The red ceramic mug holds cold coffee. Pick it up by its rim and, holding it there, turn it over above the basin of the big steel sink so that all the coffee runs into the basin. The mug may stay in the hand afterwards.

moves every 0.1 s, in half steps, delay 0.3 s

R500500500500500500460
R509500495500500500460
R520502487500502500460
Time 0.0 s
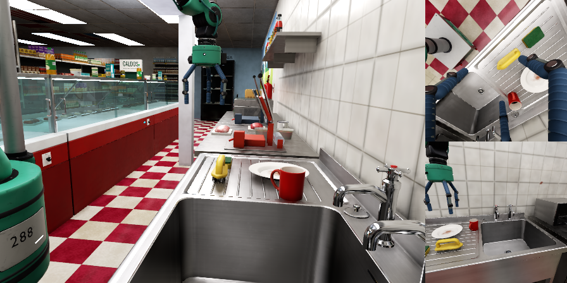C512 R495521508500600500512500599128e403395436

R542506472
R564510458500504500460
R580514447500504500462
R589516442500506500500
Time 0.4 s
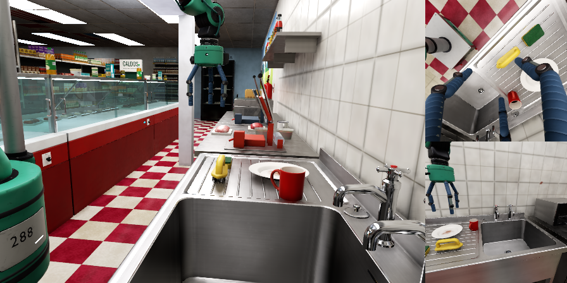C512 R499522505500600500513500599088e406395436

R588520440499506498500
R589522442499506498500
R589526442499504498500
R589528442499504498500
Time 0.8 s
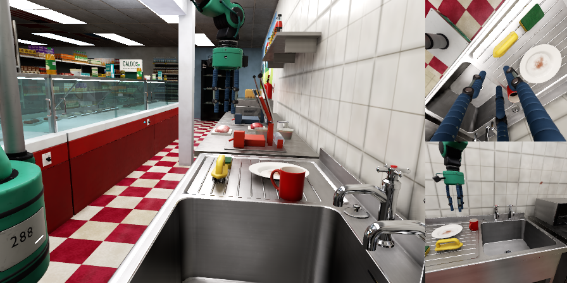C512 R517525493499600500517500599050e416399435

R588534443499506498500
R586538444498506496500
R584546445498506496500
R580550447501506497500
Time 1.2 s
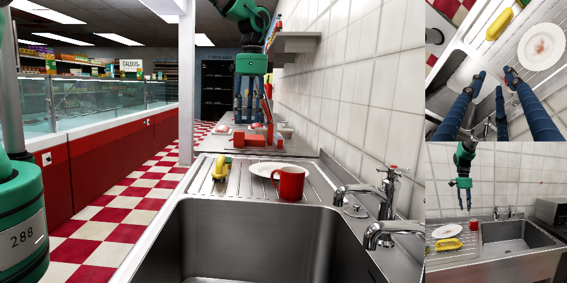C512 R535531481499600500521500598050e430406434

R578560450501506497500
R573566453499506498500
R561570461499506498500
R550570467498506496500
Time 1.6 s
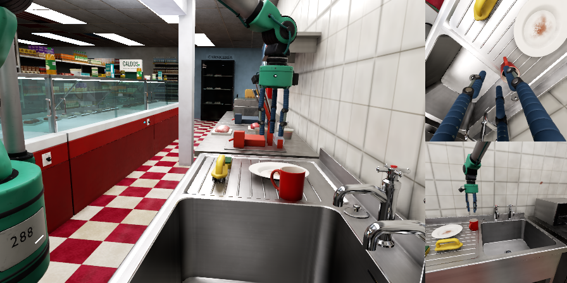C512 R552542470499600501525500597050e443415432

R534556478
R520538487499502498500
R511518494
hold
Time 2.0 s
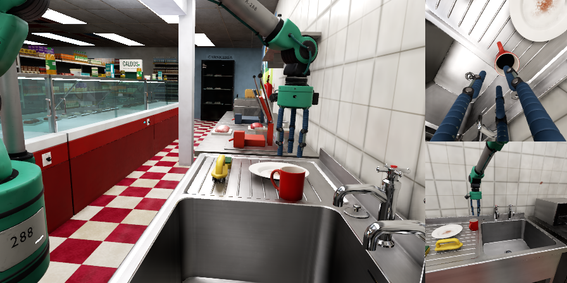C512 R563556463499600500529500596050e454424431

R498500501501500497500
hold
R500500500
hold
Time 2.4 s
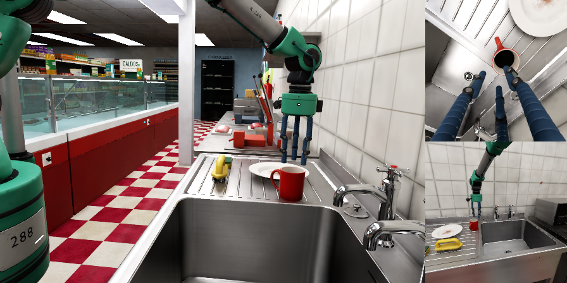C512 R564558462500600500529500596050e456426431

hold
R500512500
R498528501
R497548499
R499554498
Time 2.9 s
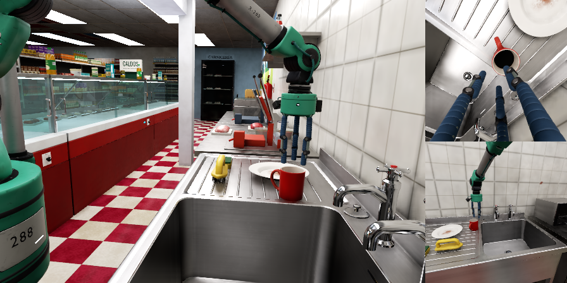C512 R565559462500600500529500596050e456426431

R500552500
R500544500500500500470
R500528500
R500516500
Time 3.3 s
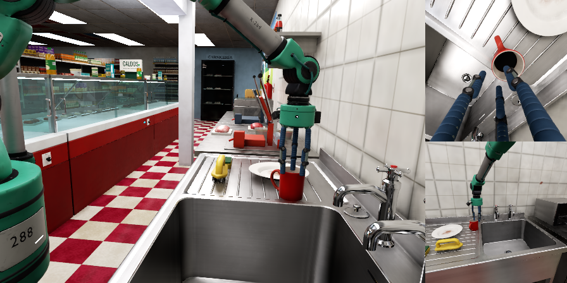C512 R564570462500600500529500596050e459431431

hold
hold
hold
R499500498500500500480
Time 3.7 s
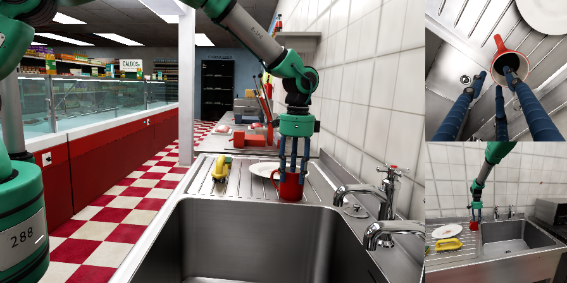C512 R564574462500600500529500596030e460433432

hold
R500500500
hold
R500494500
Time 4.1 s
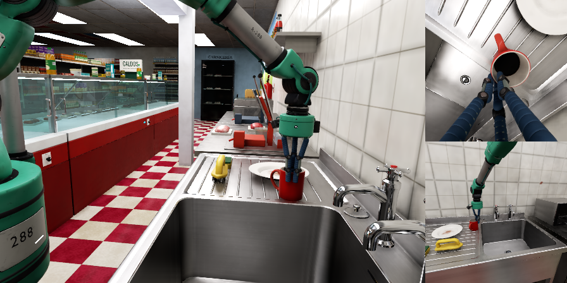C512 R564574462500600500529500596009e460432432

R500486500
R500470500
R501452502
R500444500
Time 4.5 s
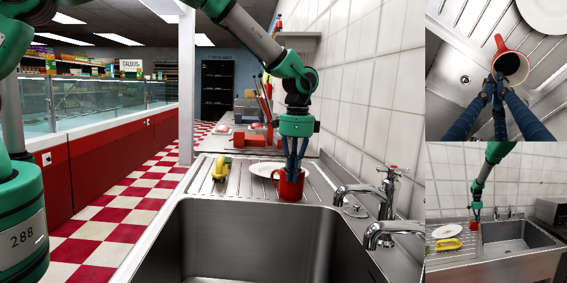C512 R564574462500600500529500596008e460432432

R500446500
R500462500
R500480500
R500492500
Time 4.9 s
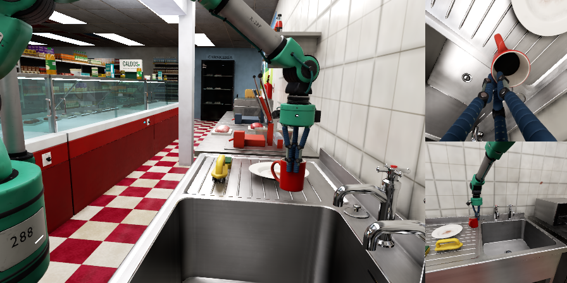C512 R564564462500600500529500596008e457428431

hold
hold
hold
R497496490
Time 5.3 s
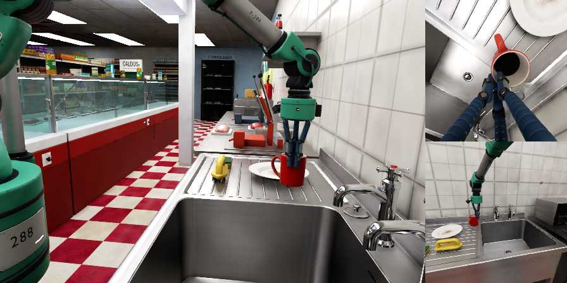C512 R564562462500600500529501596008e456427431

R494496480502498499500
R489494461502494499500
R485494440502490499500
R477494417502486499500
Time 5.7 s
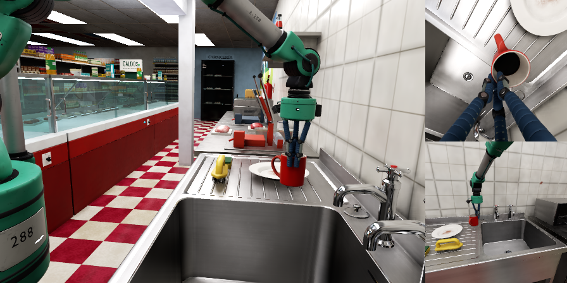C512 R564562460500600500529500596008e456426430

R474494403501482502500
R472494395500482500500
R473496392500482500500
R470496391500482500500
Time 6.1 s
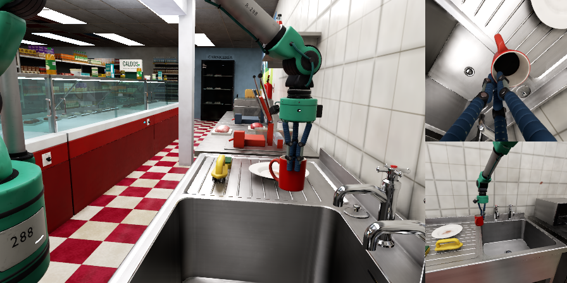C512 R560561444500600501519499598008e452421422

R470494391500480500500
R470496391497480499500
R472494390496480500500
R472494390491478500500
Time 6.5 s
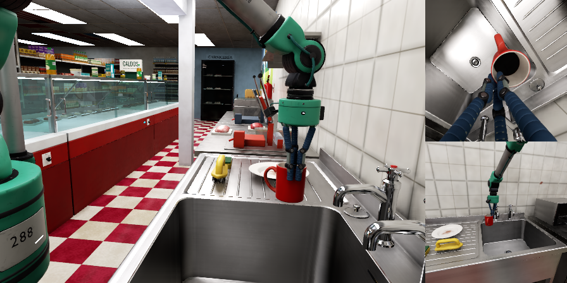C512 R554561421501600501505499600008e447416411

R474494390486476498500
R473490392480476497500
R475488396478476496500
R478486406475476495500
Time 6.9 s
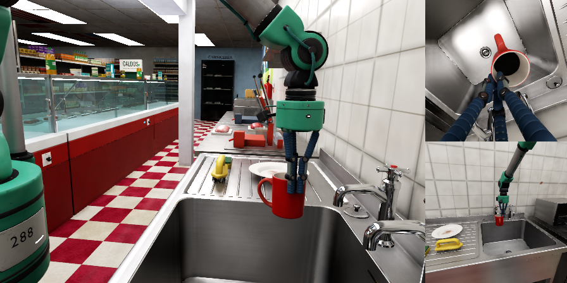C512 R548561398502600495489505599008e442413403

R481484420471478492500
R485484436468480490500
R488484447466480491500
R490486460467482488500
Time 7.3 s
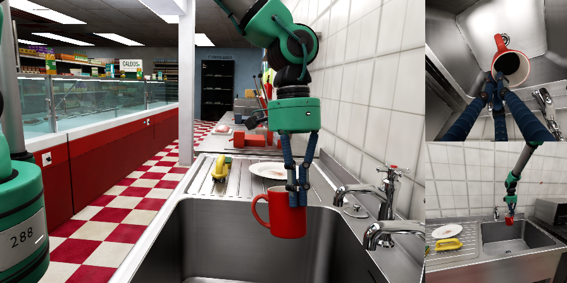C512 R543559378509597478473523593008e435409400

R491486471466484486500
R492486484468486485500
R495486494468488485500
R496488505469490484500
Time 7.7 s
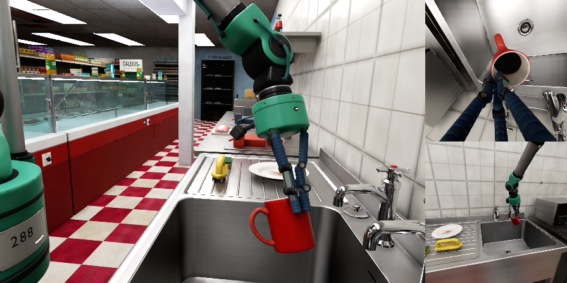C512 R540556368521588457465548580008e428408402

R498488513468490483500
R499486516471490483500
R498488517474492484500
R497488515476492483500
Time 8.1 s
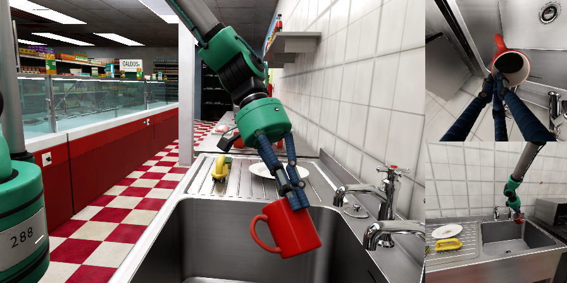C512 R539554368534573441465569564008e423410407

R495490516476492483500
R495490516476494485500
R496486518476494485500
R495488516476494483500
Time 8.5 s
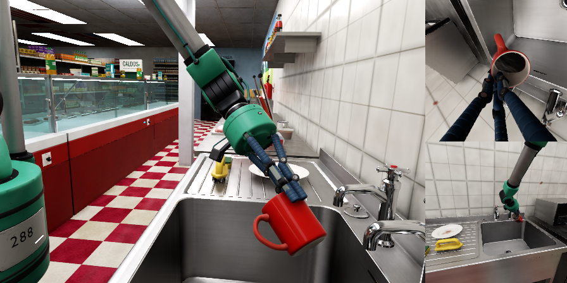C512 R538552371546556431470583548008e421415411

R492488515476492483500
R492488515477492482500
R490488516477492482500
R490490516477494482500
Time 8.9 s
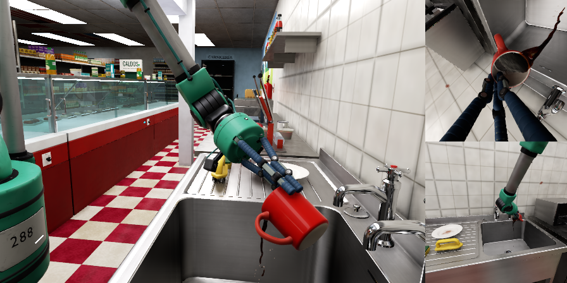C512 R537550374555538425478593531008e421421415

R490492516477494482500
R490494516477494482500
R488494515476492481500
R490494514476492481500
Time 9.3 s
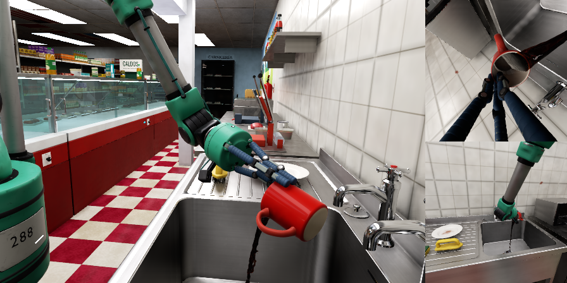C512 R536548378562519424489598515008e423427418

R491494514476492481500
R494488514478494480500
R494478514478494480500
R496462513477492478500
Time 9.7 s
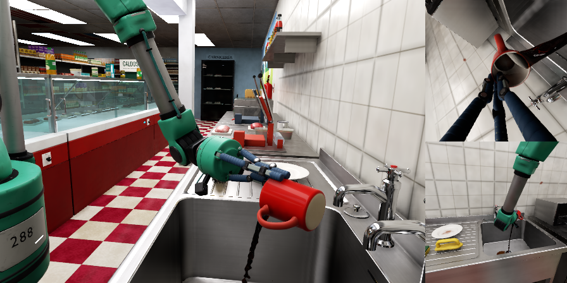C512 R534547381567498426502600499008e427435421

R498448513476492476500
R498432513475492474500
R499418516473492474500
R498412514472490472500
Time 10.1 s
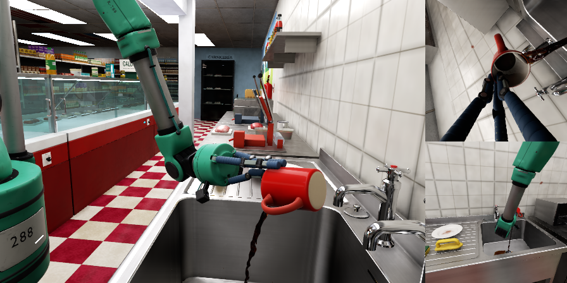C512 R533540383569476432518597484008e430442421

R499412512474490471500
R498414510474490468500
R500420509474492468500
R502432508476492472500
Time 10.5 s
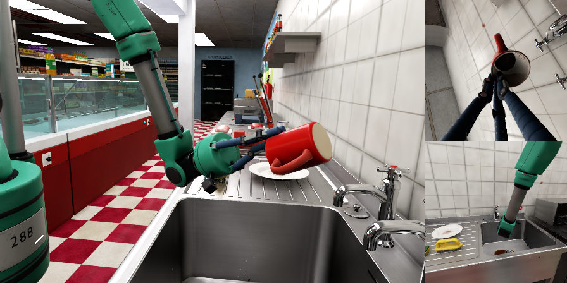C512 R533522387566451443537587468008e431443418

R498442505481494476500
R496458505486496482500
R495474503490496489500
R501488502
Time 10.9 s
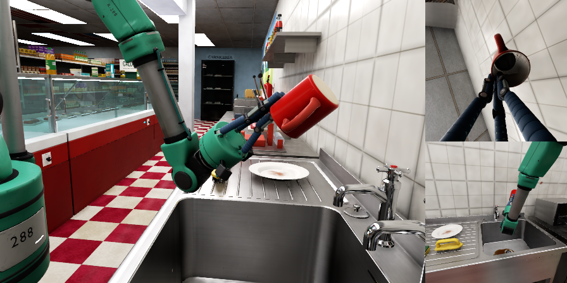C512 R533508389558431456555572458008e431446413

Re471522492
R499496498499500498500
Re485518497
hold
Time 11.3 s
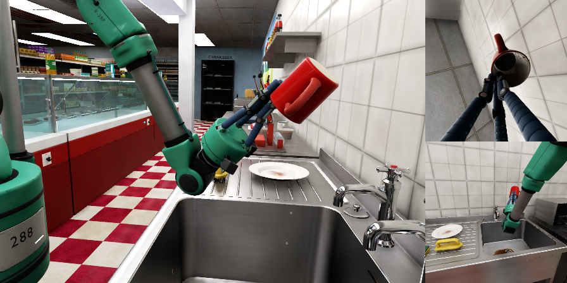C512 R533504389555427460559568456008e425450411

hold
hold
hold
hold
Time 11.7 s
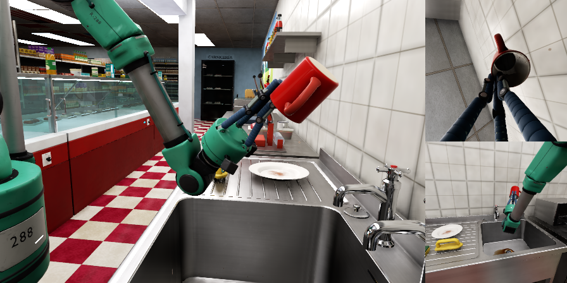C512 R532505389555427460559568456008e424451411

hold
R500498500498500496500
hold
hold
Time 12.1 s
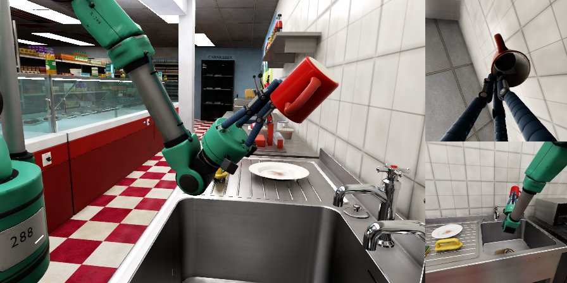C512 R532505389555427460559568456008e424451411

hold
R500496500498500501500
hold
hold
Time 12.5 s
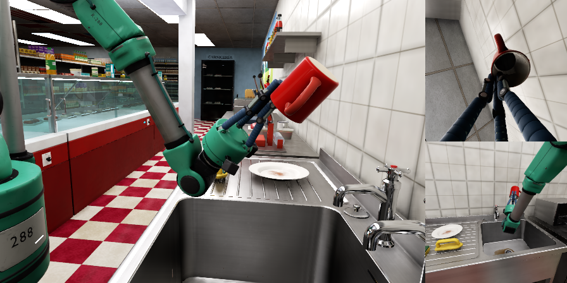C512 R532505389554426461560567456008e425452411

hold
R500498500
hold
hold
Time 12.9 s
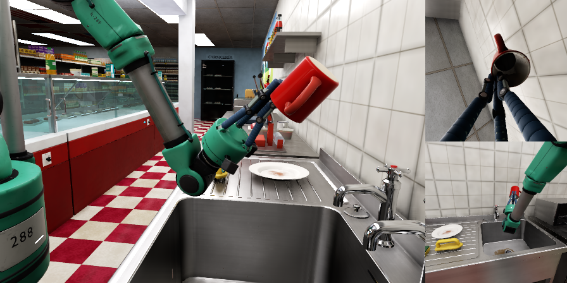C512 R532505389555426461559567456008e424451410

hold
hold
hold
hold
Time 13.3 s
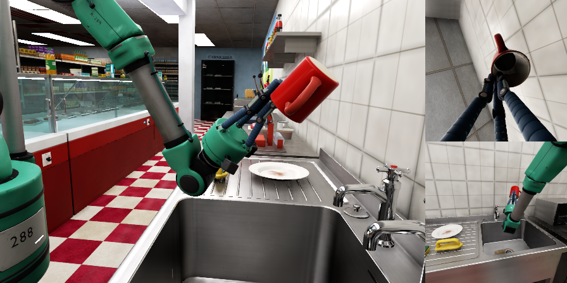C512 R532505389555426461559567456008e424451410

done
